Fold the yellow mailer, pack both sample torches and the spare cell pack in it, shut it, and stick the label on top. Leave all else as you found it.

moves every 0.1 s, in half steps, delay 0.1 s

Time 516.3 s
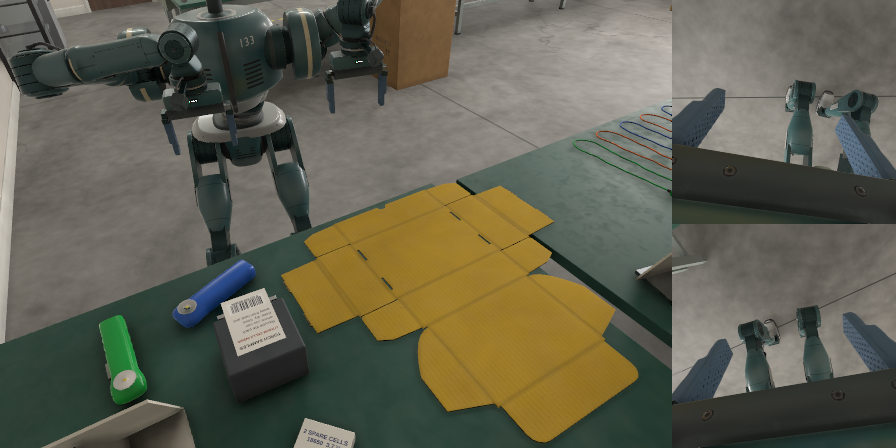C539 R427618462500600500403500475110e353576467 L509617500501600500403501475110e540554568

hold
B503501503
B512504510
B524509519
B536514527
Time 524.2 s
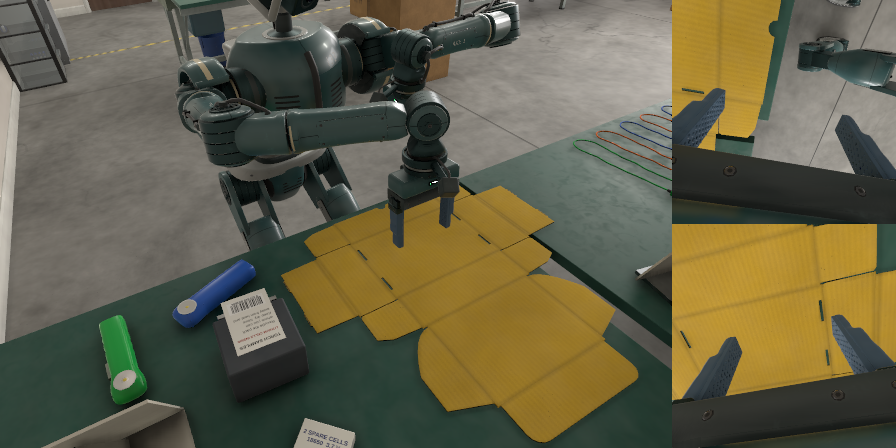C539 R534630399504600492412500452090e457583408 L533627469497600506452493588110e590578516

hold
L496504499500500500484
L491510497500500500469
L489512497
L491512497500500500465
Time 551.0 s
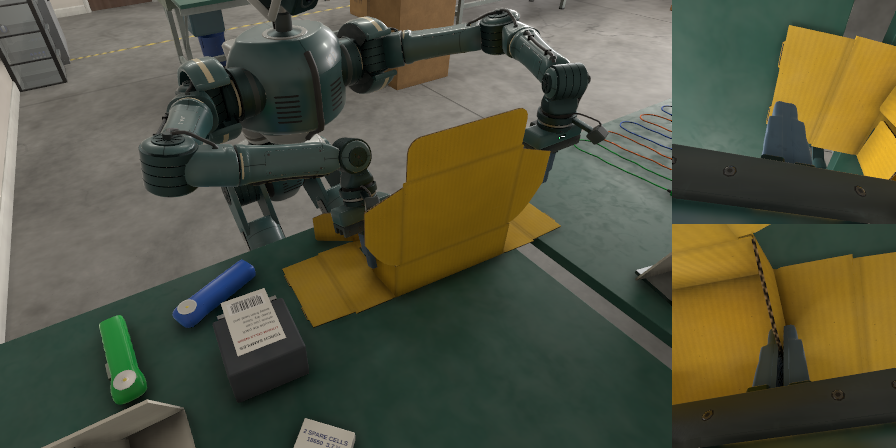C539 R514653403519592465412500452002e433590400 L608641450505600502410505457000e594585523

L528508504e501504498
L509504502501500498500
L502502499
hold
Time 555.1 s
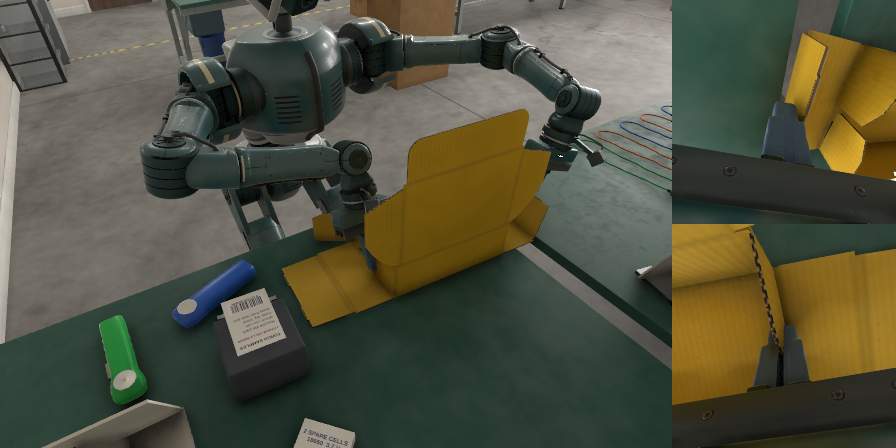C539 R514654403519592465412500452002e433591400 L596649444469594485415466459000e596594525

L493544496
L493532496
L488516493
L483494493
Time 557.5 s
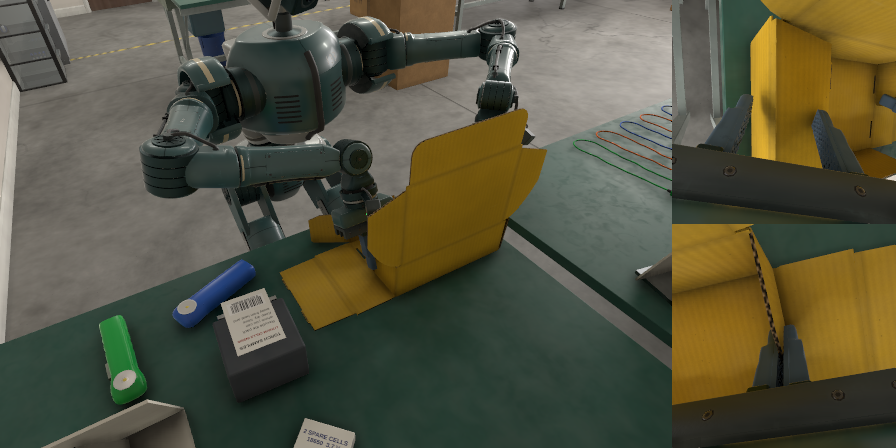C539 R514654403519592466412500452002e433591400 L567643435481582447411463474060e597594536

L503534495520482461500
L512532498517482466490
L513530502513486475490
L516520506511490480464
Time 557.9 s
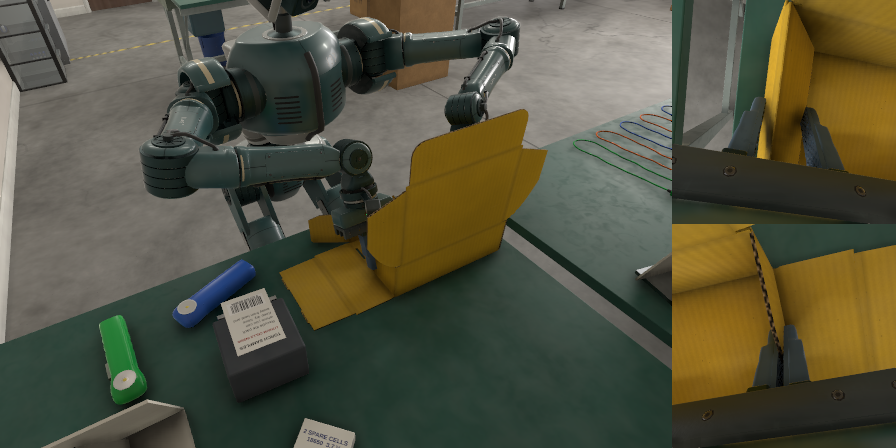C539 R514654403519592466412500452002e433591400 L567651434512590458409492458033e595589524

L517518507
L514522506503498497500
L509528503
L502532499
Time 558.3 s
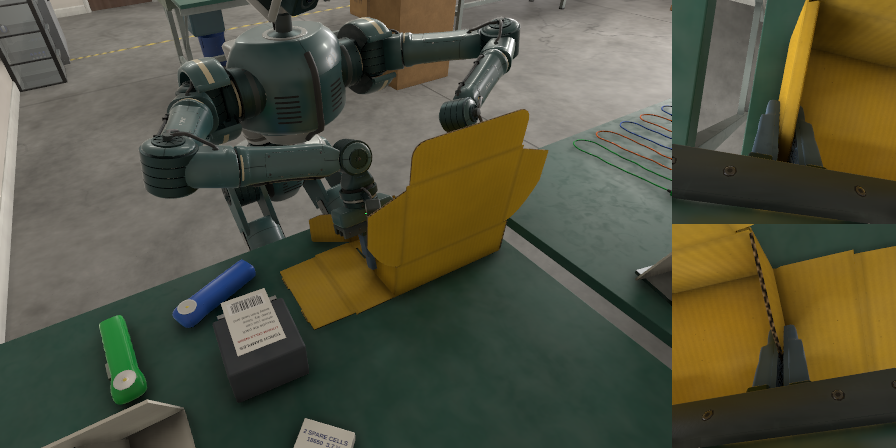C539 R514654403519592466412500452002e433591400 L569653435520590462411500454010e594589521

L502534499
hold
hold
hold
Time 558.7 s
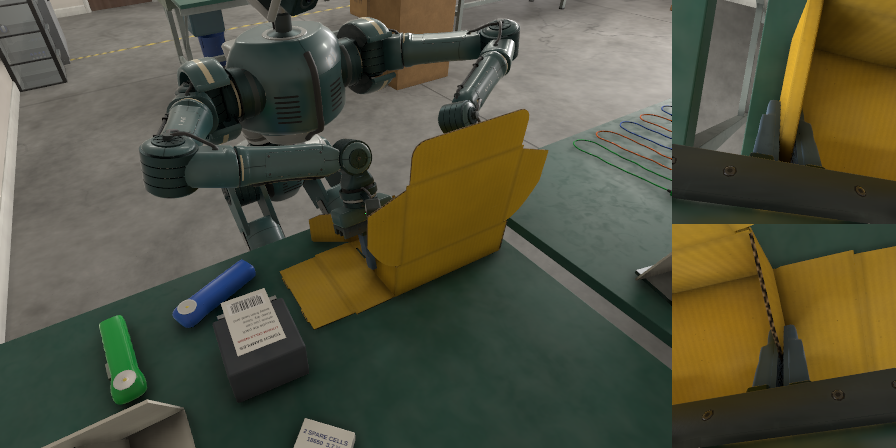C539 R514654403519592466412500452002e433591400 L569654435521590461411500454009e594590520

hold
L500528500503502503506
L498532501
L498530501
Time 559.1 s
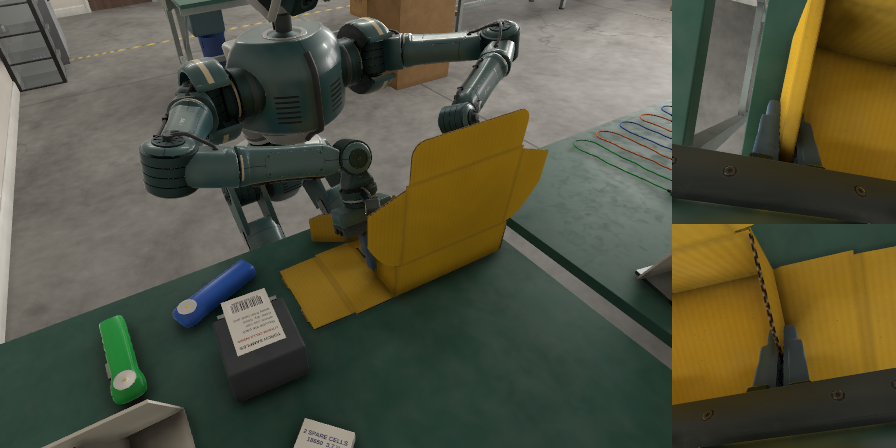C539 R514654403519592466412500452002e433591400 L570656435521590462411501454009e594590520

L498530501
L498532501
L498536501
L498540501501504502500
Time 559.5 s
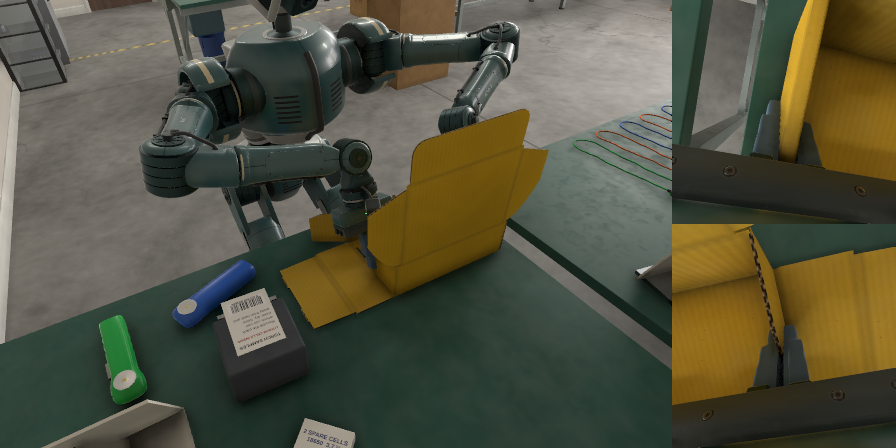C539 R514654403519592465412500452002e433591400 L570657435520590462411500454009e594591520

L498542499
L498542499
L499542498
L499544498
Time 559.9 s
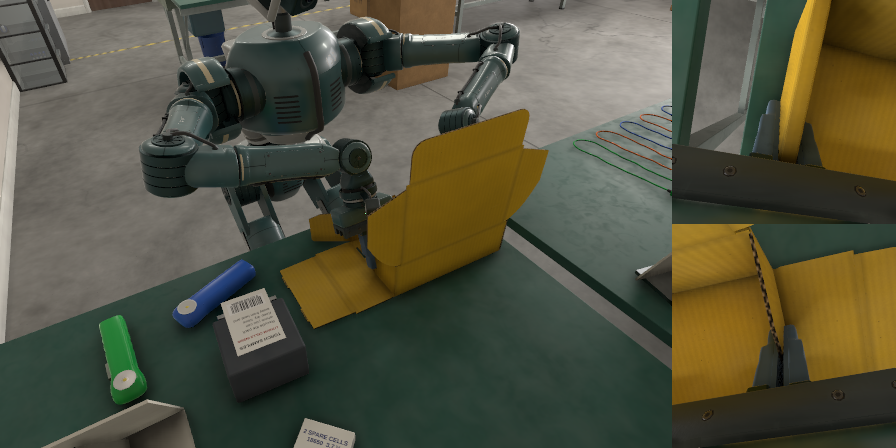C539 R514654403519592465412500452002e433591400 L569658435520591463411500454010e594592519

hold
L499542498
hold
hold
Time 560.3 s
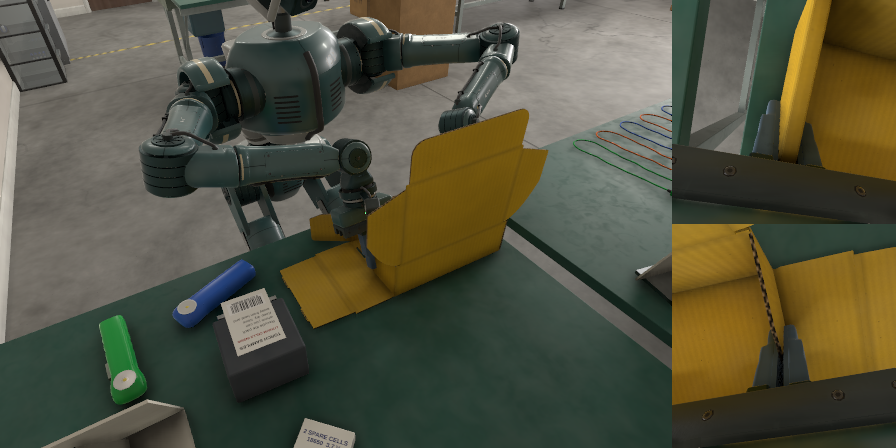C539 R514654404519592465412500452002e433591400 L569658435520591464411501454010e594592519

R506500498500500500514 L499528498498504501490
R515498500502500499530 L499518498
R537490504505502503500 L499514498
R561484507507504504520
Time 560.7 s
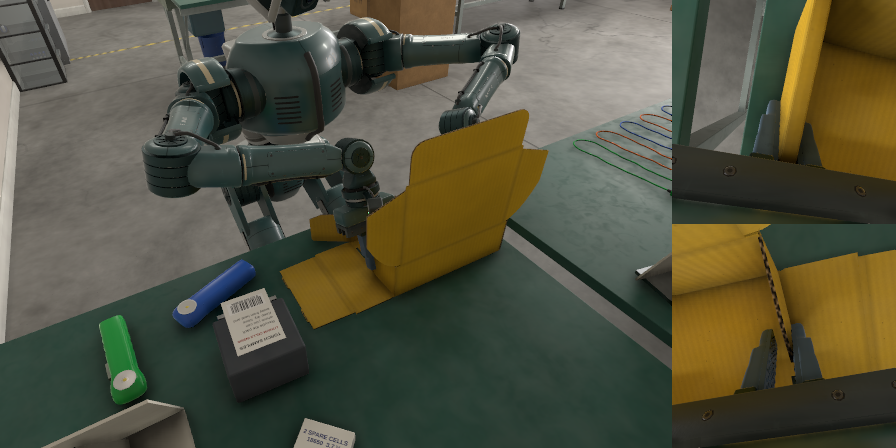C539 R515653404519592466412500452016e434591400 L569658435519591464411501454009e594592519

R578488502507502504500 L499514498496502499500
R579496493
R570500483
R554500478
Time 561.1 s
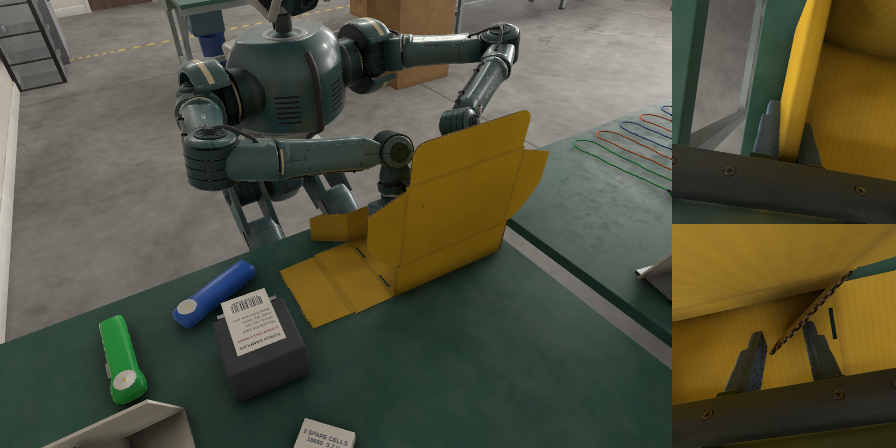C539 R530651404515594470411500454037e449591403 L569658435519591464411500454009e594592519

R528502483
R508502493
hold
R499498498499500498495
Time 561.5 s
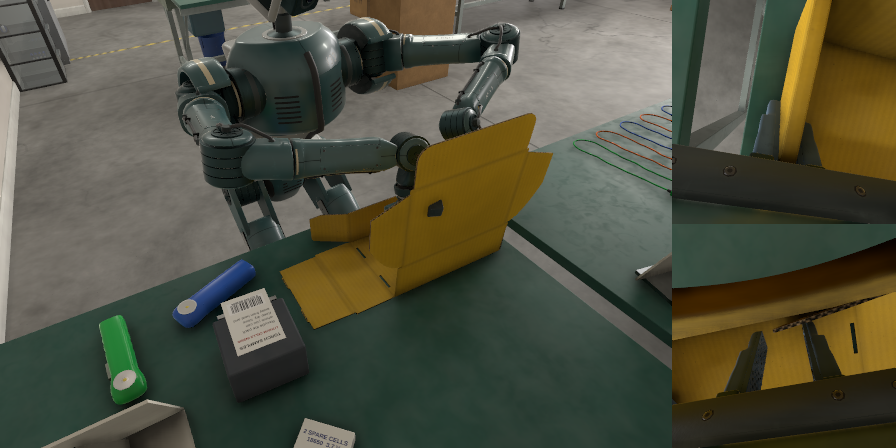C539 R537651401516594470411500453036e455592405 L569658435519591464411500454009e594592519

R496476501
R490452507500500500490e490464501
R477428520e481456499
R464420532502500501494e468456497
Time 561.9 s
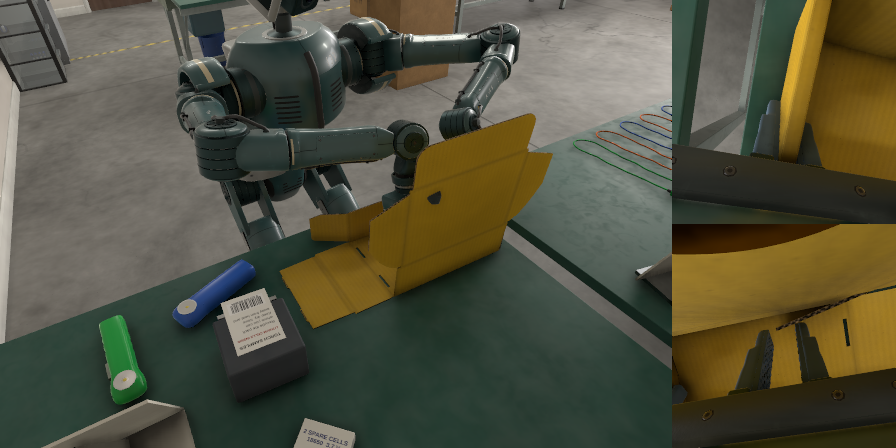C539 R536645402516594470411501454023e454588405 L569658435519591464411500454009e594592519

R436450551507500504500
R407486567512500507493
R395504573516500510500
R391508576516500510497
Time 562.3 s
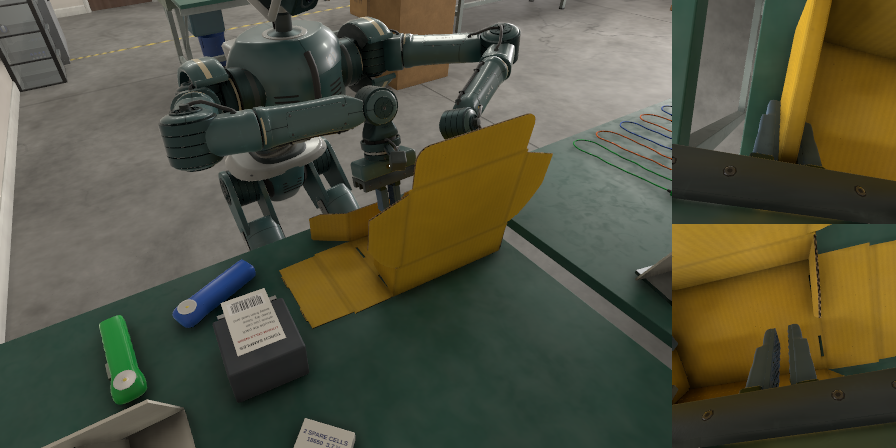C539 R523634413514596475412501453010e443581403 L569658435519591464411500454009e594592519

R392510578516502510500
R393512576516502510495e440500495
R404524569513500509500e444502496
R419542558512500507500
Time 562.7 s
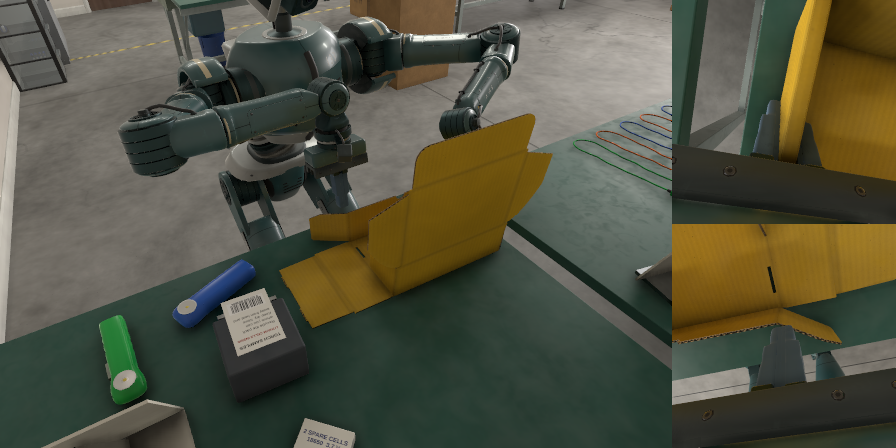C539 R497636432508599486411501454000e429582401 L569658435519591464411500454009e594592519

R452574535510500505500
R482596510
R490580482503500503500
R485548458505500503500
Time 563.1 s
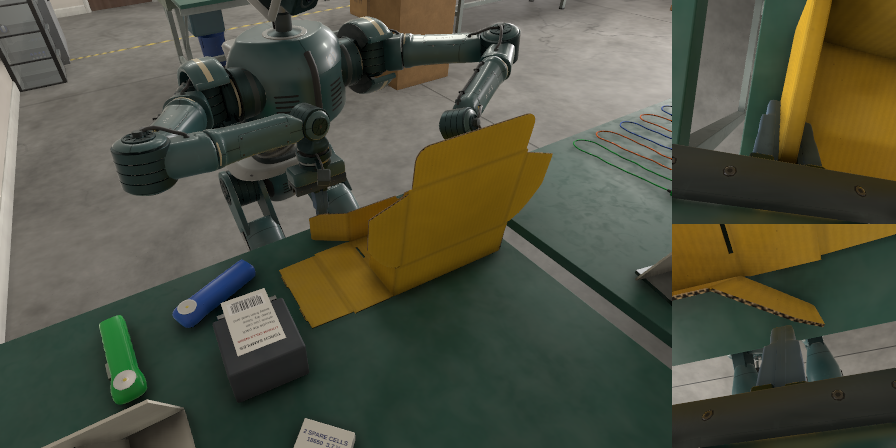C539 R488653437505599491411500454000e424589400 L569658435519591464411500455009e594591519

R490522438
R503508426502500499500
R524502428503500497500
R546500436505500494500e510502499
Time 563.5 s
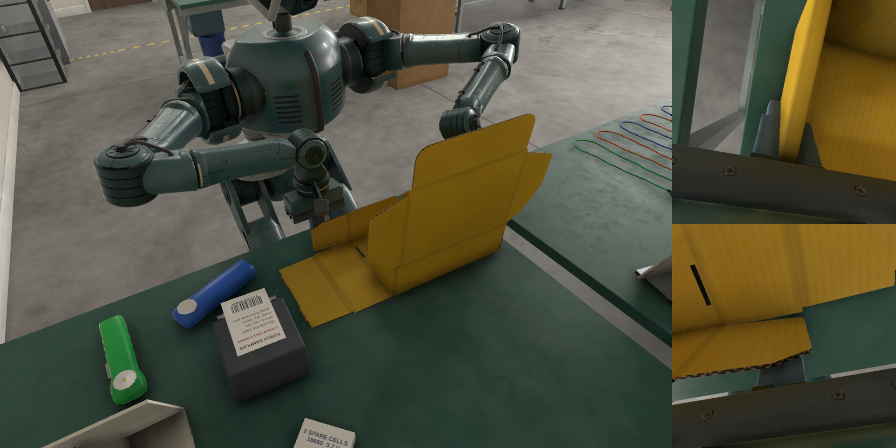C539 R487657423505600494411501454000e415594400 L569658435519591464411500455009e594591519

R563500454507500494500e532498497
R574502474509500495500
R578500495512500498500
R578500516513500502500
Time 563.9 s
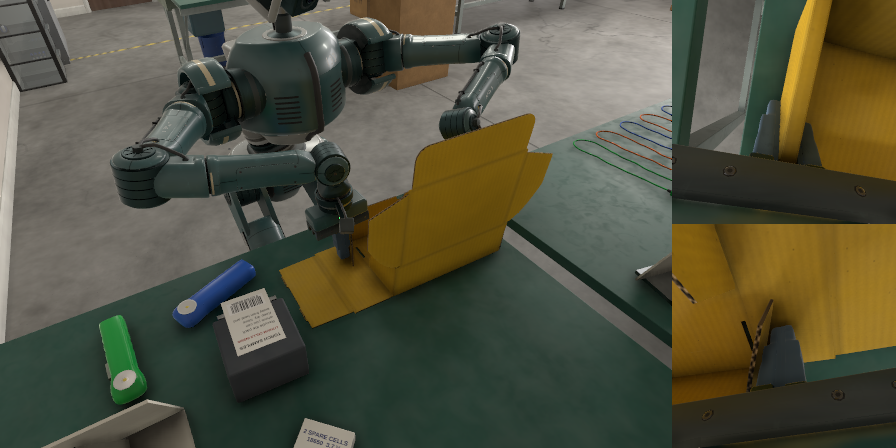C539 R501657415508600500411507454000e421595399 L569658435519591464411500454009e594592519

R566500541511498507500
R552500555509498508500
R534500557505500509500
R517502549502500508500
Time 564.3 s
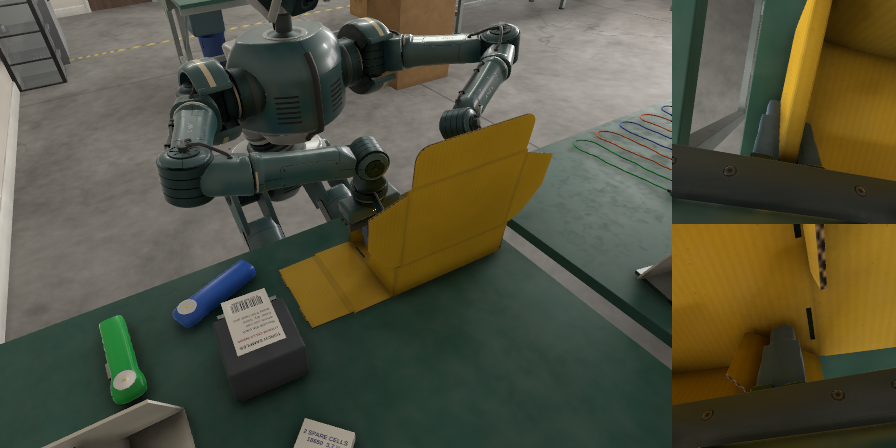C539 R514657424503600508412506454000e439596400 L569658435519591464411500454009e594592519

R507502529
R500500508501500502500
R500500500
R502496499
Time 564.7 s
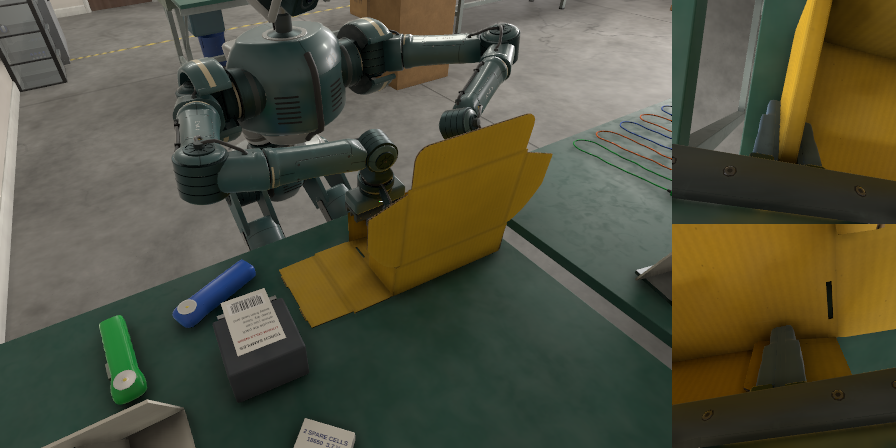C539 R515657429499600509411504454000e444596401 L569658435519591464411500455009e594592519

R503476495
R502448491498500501500
R500418487494500502500
R496404480495500504500e496442507
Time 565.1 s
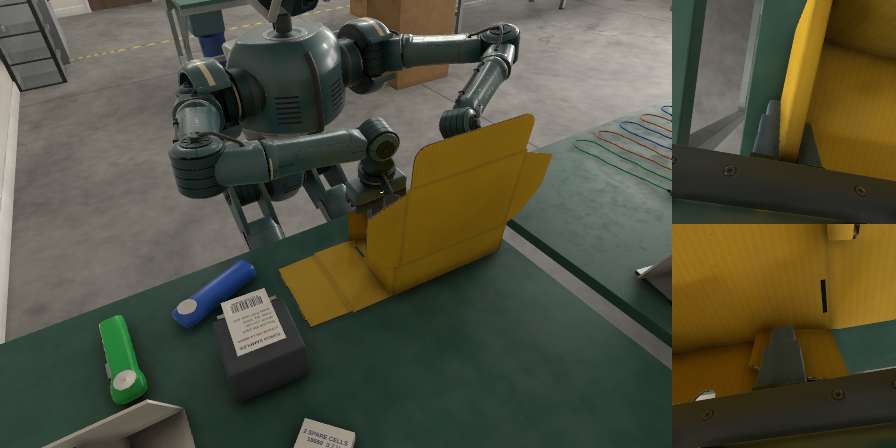C539 R515649428499600507411503454000e444593402 L569658435518591464411500455009e594592519

R472424454494500502500
R442456424494500500500
R420482407494500500500
R413496405496500499500
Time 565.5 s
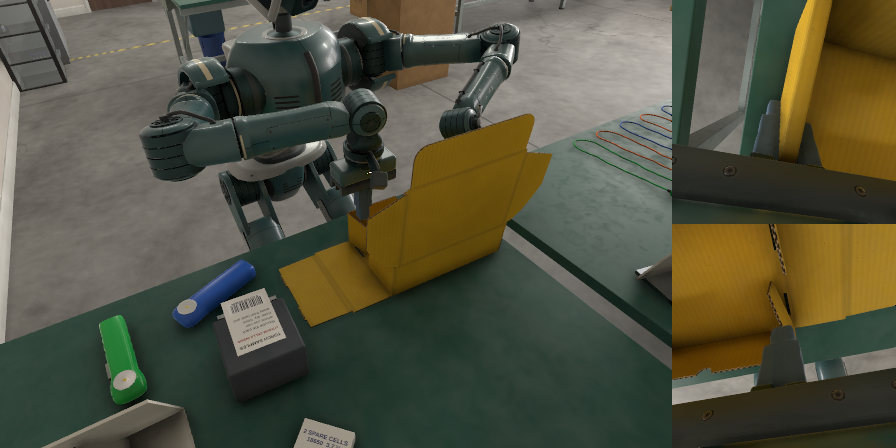C539 R507634416499600503411500454000e436584401 L569658435518591464411500455009e594592519

R405512412494500502500
R399524422495500504500e399516505
R398530432495500506500e407514511
R406532445496500507500
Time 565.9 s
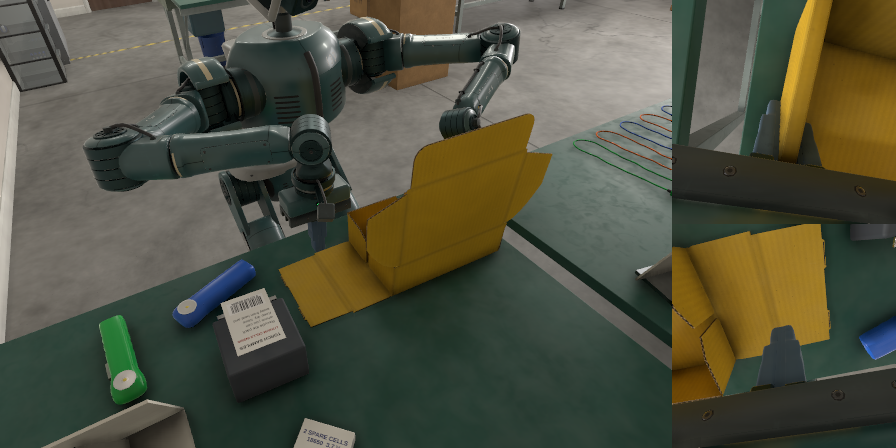C539 R485637398498600499411498454000e414587401 L569658435518591464411500455009e594592519

R427528459498500507500
R450518471497500505500
R475508485
hold
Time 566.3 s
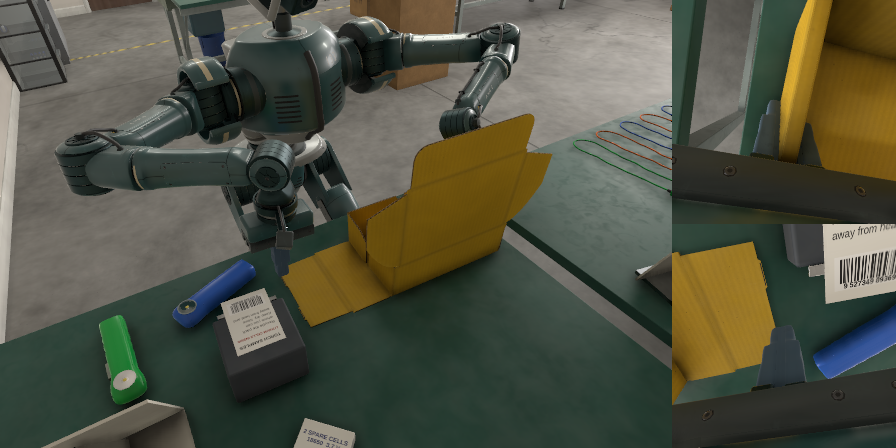C539 R471642389495600497412494454000e400591403 L569658435518591464411500455009e594591519

hold
hold
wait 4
R501524502501500502500
R497548505499502504500
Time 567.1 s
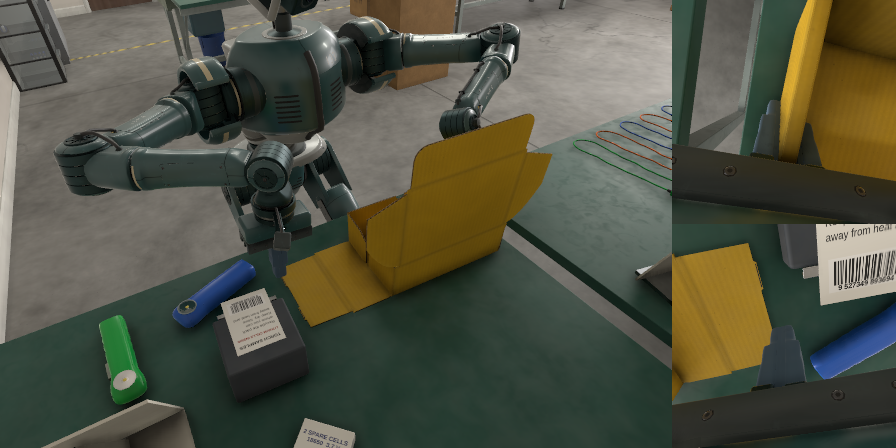C539 R470642389494600497411493454000e399591404 L569658435518591464411500455009e594591519

R493564506497504505500
R494568508
R500558506
R506540505
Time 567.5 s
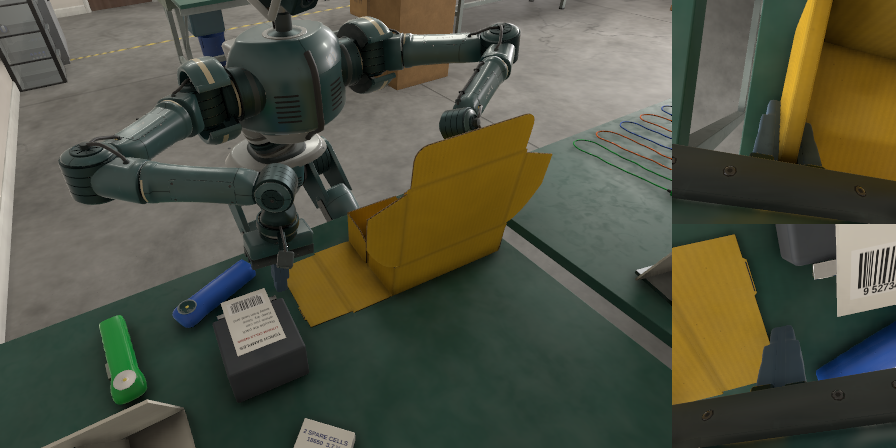C539 R469653390491600496411490456000e400595403 L569658435518591464411500455009e594591519

R514522506
R519506509
R519504509500500500500
R512498507e510492497
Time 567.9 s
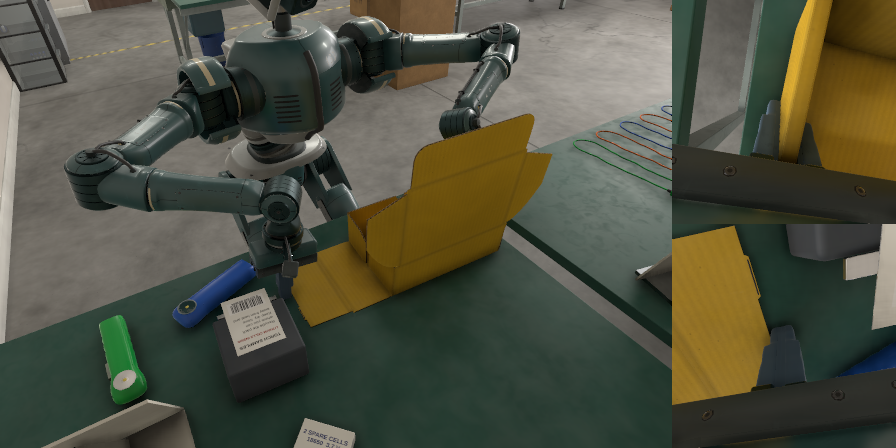C539 R471659392491599495411490456000e402597402 L569658435519591464411500455009e594591519

R510490505
R510480505
R512476505
R514476506
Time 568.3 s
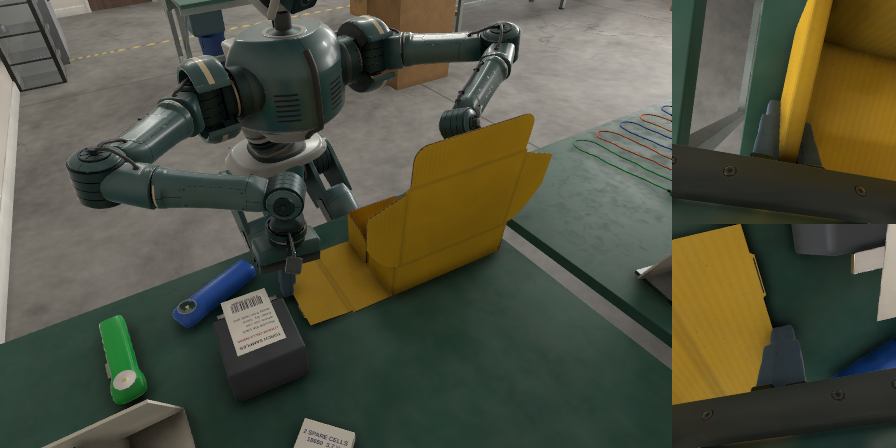C539 R471657392490599495411488457000e403595402 L569658435519591464411500455009e594591519

R517476507
R517478507
R517478507
R519478509
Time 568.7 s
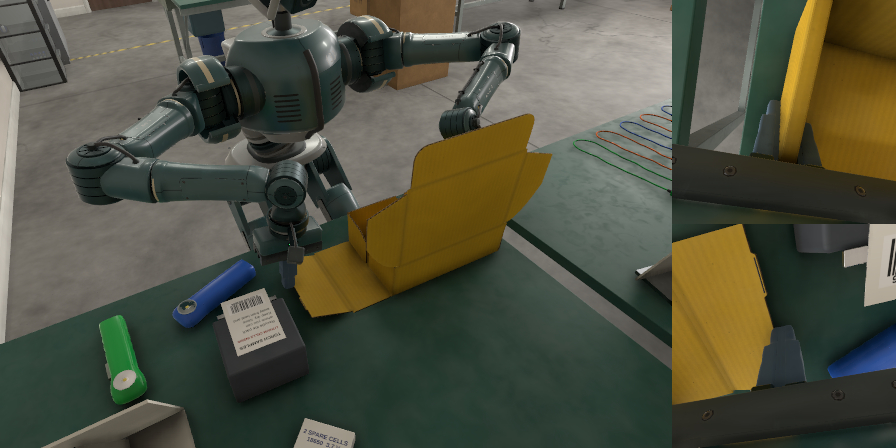C539 R473653393490599495411488456000e404594402 L569658435519591464411500455009e594591519

R522478510
R524480511
R522488510
R519496509505498494500
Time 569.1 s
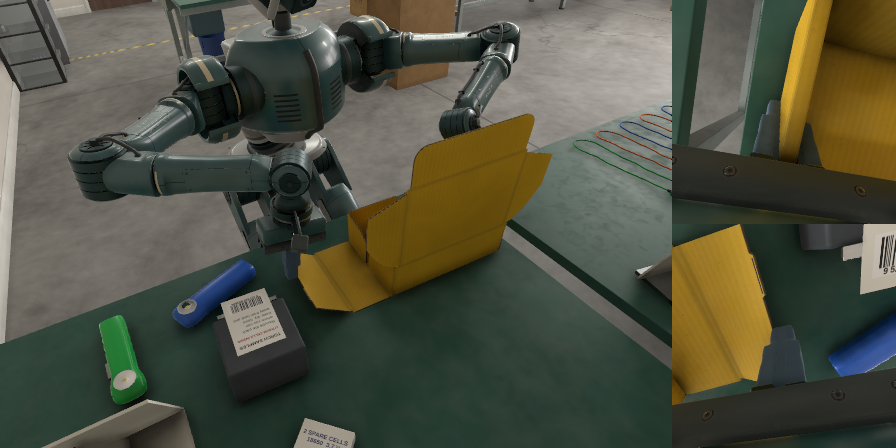C539 R475647394489599495411488457000e406592402 L569658435519591464411500455009e594591519

R527500513512498478500
R539500518520500461500
R547506524526500448500
R551516524529500445500
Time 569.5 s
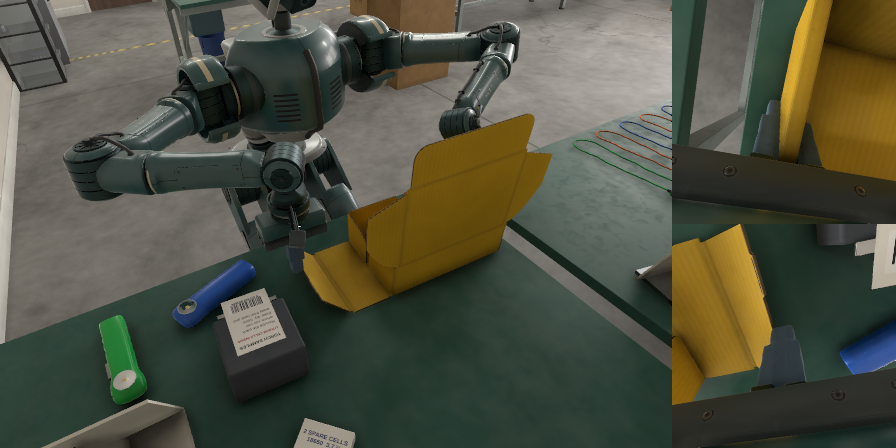C539 R477645395499600499410499456000e402593402 L569658435519591464411500455009e594591519

R537520518522500454500
R527532513515500466500
R517540507509500483500
R507544504505500494500
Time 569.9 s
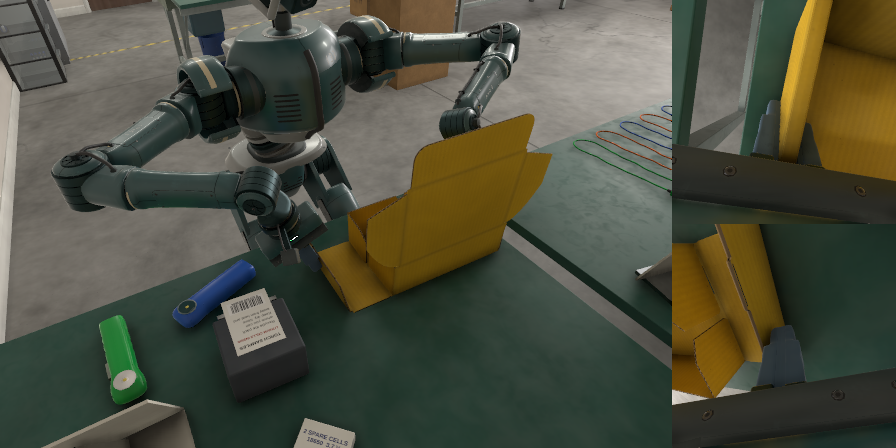C539 R487649400536592517418540459000e393600406 L569658435518591464411500455009e594591519

R507532504e504504499 Le501510504
R512518507
R517494507
R517476507499500502500
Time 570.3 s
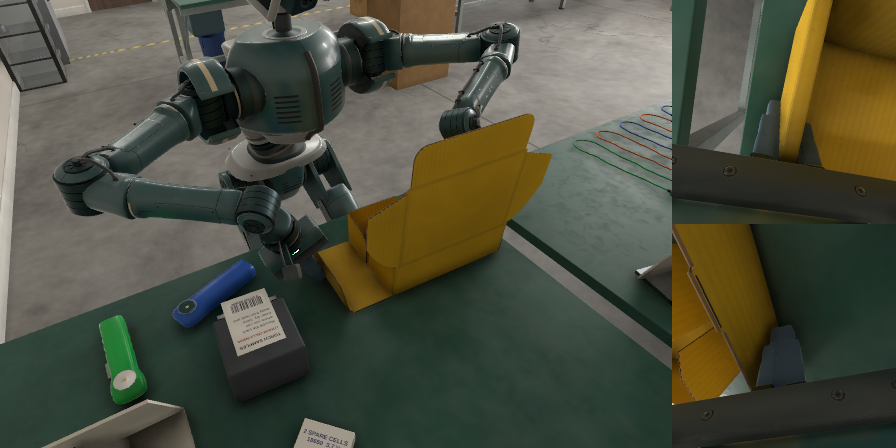C539 R487656400538591519419542460000e393602405 L569658435519591464411500455009e594591519

R522462510497500505500
R524458511497498505500
R527464513495498506500
R526470511496500507500
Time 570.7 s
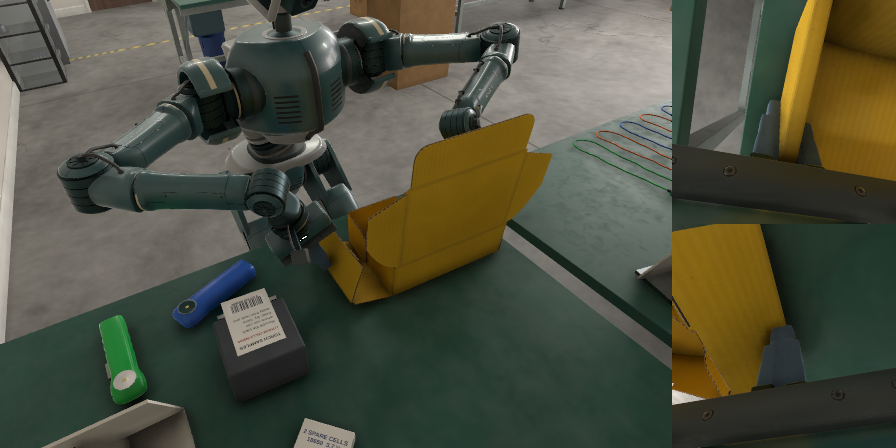C539 R491649402535592518417539459000e397599404 L569658435519591464411500455009e594591519

R519482507
hold
hold
hold
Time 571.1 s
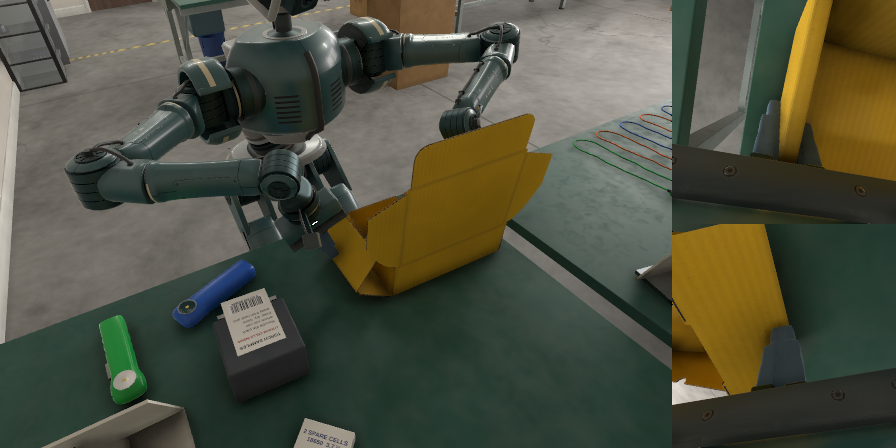C539 R494644403532593516416536459000e402597402 L569658435519591464411500455009e594591519

R514494504487500491515
R523486508473500485531
R528484508468498483500
R530488508468498483538
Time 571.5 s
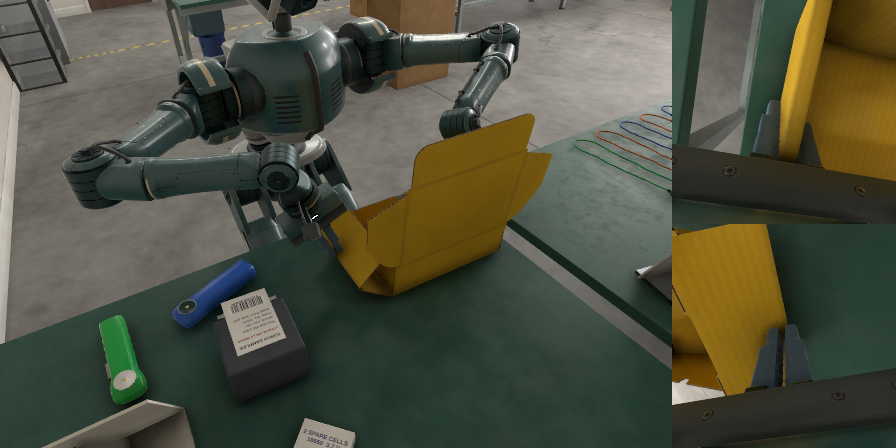C539 R496643404537593507418536455009e401596403 L569658435519591464411500455009e594591519

R532494509471498481500e500494500
R534502511478498482531
R543510510485498486500
R552516514491498490514
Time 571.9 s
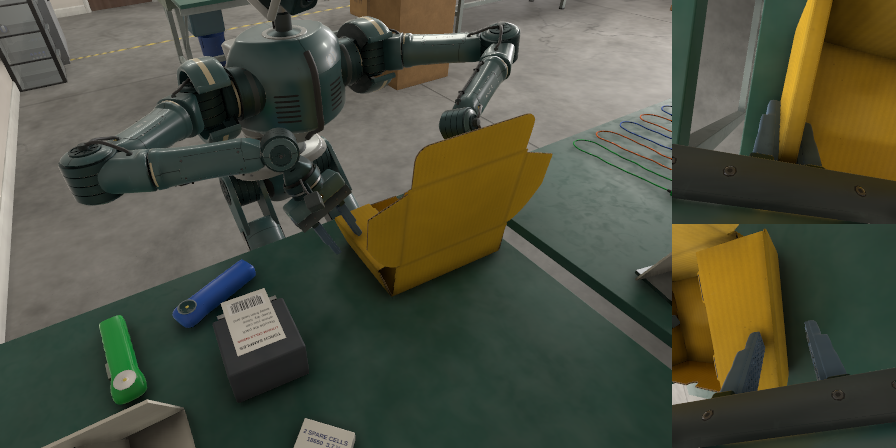C539 R502640406550586488424537447046e400595403 L569658435519591464411500455009e594591519

R557520514494498495500
R555522515497500503492
R538528509489510520500
R518536499482518537481
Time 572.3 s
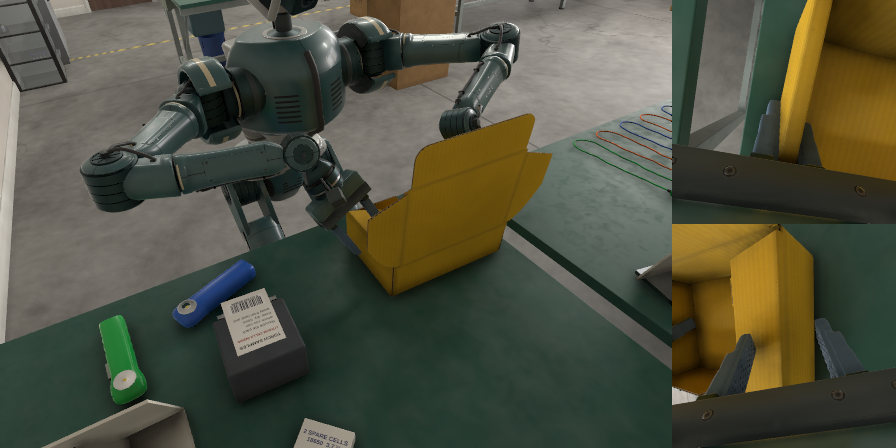C539 R514642410555582485427538444055e411597400 L569658435519591464411500455009e594591519

R503536491480520539500e596470498
R495532489481518535490e576476502
R493528490485514527490
R488520489491510519490
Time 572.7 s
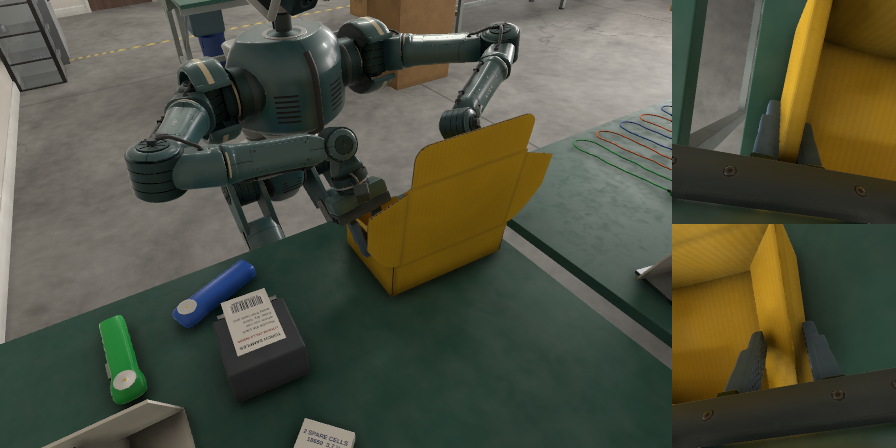C539 R515649409528590467413510452036e430592399 L569658435519591464411500455009e594591519

R488520489497506509490
R486524489499502504490
R491528490501500502477
R494532493
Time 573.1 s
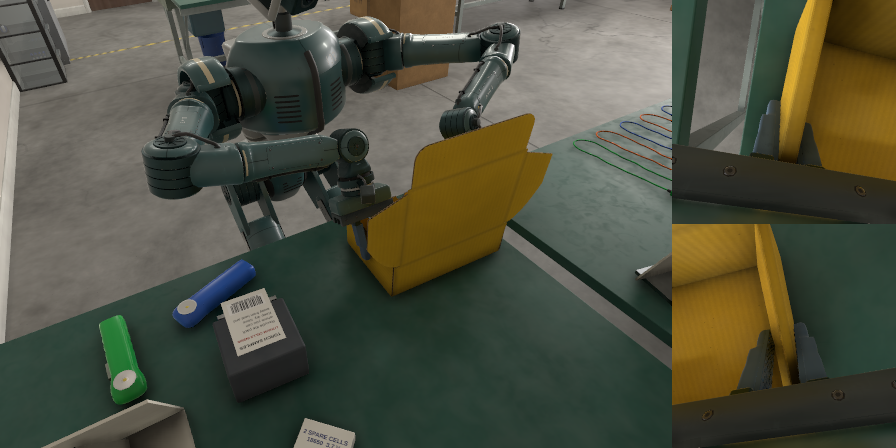C539 R513652408520591462411501455019e434592400 L569658435519591464411500455009e594591519

R497528497
hold
R501524498502500501500
hold
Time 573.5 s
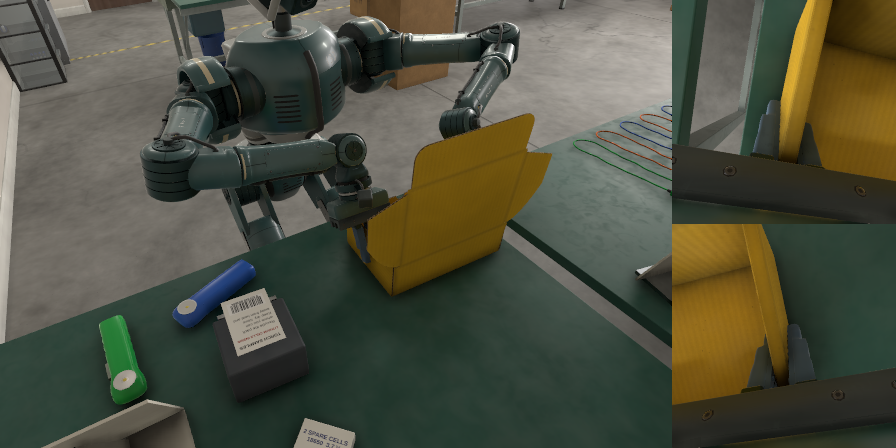C539 R512653407519590461410500455009e433593400 L569658435519591464411500455009e594591519

hold
R502522499502500501506
R500528500
R502528499
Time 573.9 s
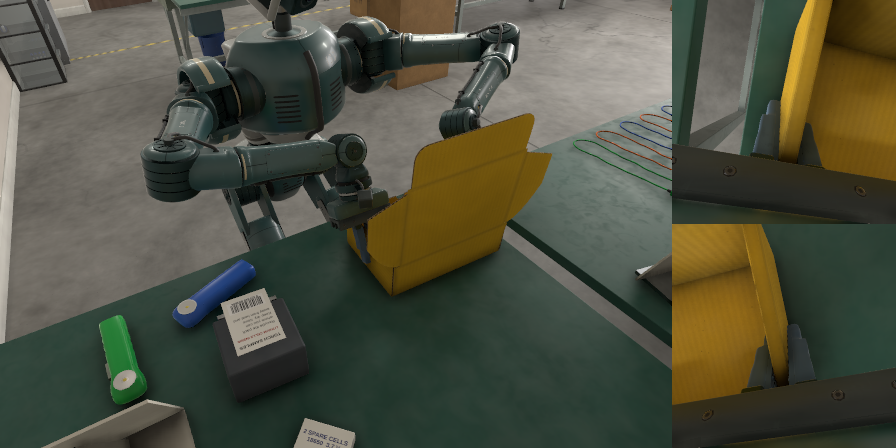C539 R512654407519590461410500456009e434593400 L569658435519591464411500455009e594591519

R502526501
R502530499
R502534499
R502536499
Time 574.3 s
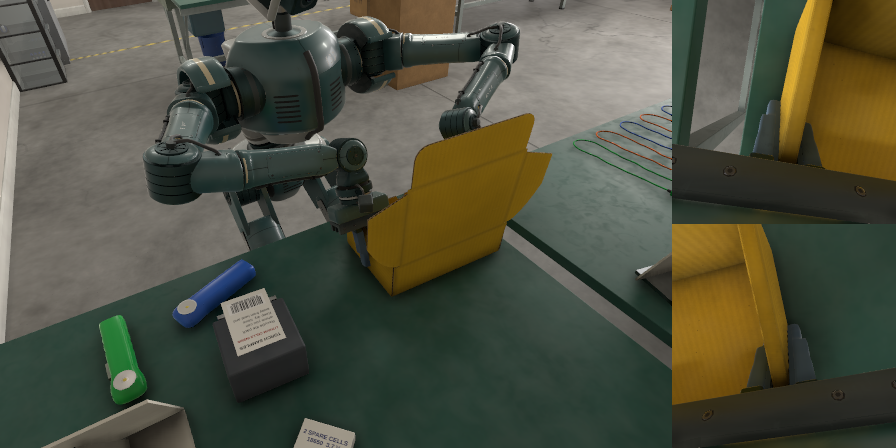C539 R512656407519590462410500456009e434594400 L569658435519591464411500455009e594591519

R502538499
R502538499
R501538498
R501540498
